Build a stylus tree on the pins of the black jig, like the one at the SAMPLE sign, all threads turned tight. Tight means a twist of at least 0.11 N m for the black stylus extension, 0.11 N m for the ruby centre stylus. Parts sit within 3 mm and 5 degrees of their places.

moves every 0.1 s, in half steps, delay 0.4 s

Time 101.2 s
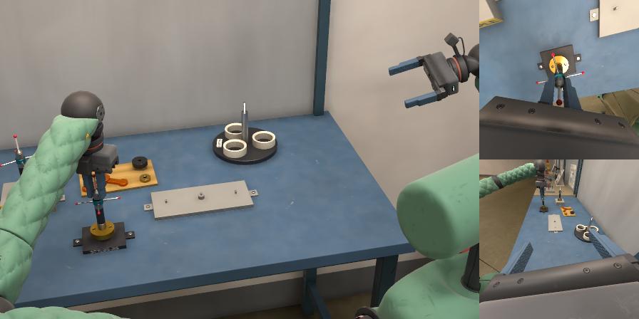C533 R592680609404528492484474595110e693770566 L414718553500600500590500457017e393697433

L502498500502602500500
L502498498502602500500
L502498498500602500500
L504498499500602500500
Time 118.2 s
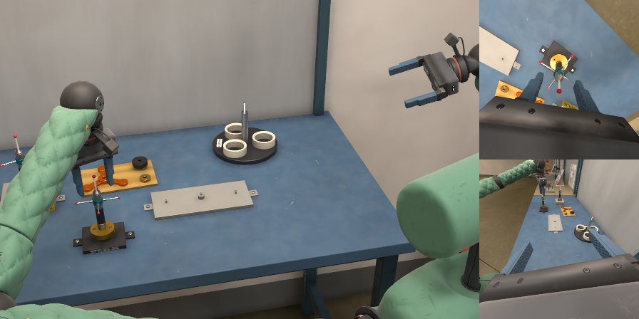C533 R592680609404528492484474595110e693770566 L414709553500600500420500440060e393696436

L492462471520470513500
L491468463520472511500
L493476463519472509500
L491482463519474509500
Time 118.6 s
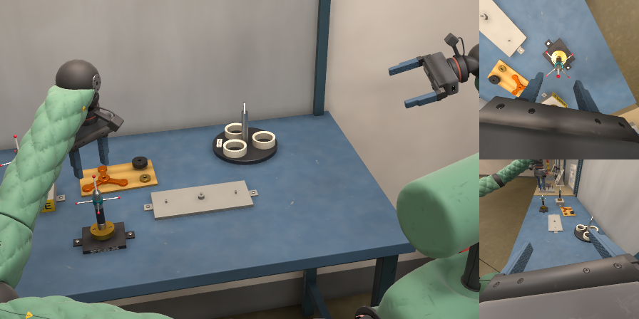C533 R592680609404528492484474595110e693770566 L414698551497600504439501421060e393692434

L491486463519478508500
L493488467515484506500
L499490476509492505500
L500494486504496501500
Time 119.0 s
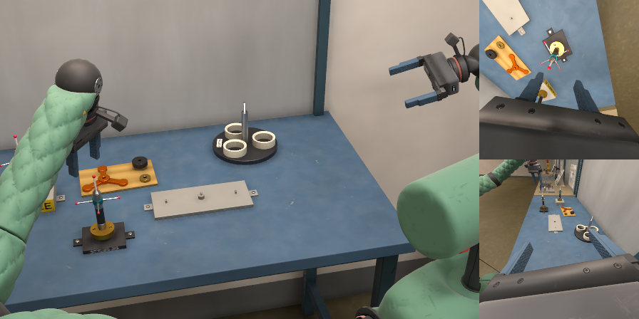C533 R592680609404528492484474595110e693770566 L411692544486597517457509410060e393693422

L501496494
hold
L504496497
hold
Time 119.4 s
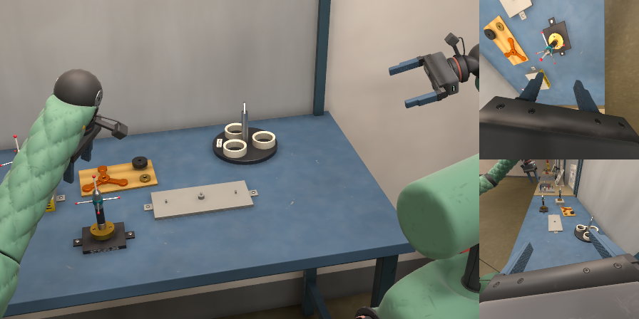C533 R592680609404528492484474595110e693770566 L410690538479595525465517408060e392695415

hold
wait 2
L504496499
hold
hold
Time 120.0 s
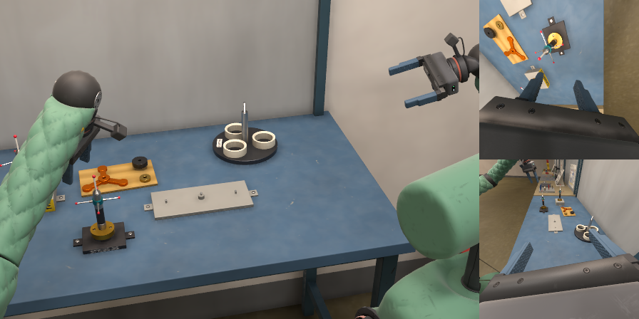C533 R592680609404528492484474595110e693770566 L410690538480595525466517408060e392695415

hold
L508498511498496498482
L510502527495492495500
L514506543490486487500
L515512548485482482500
L517520550481478480500
L516530542481476482500
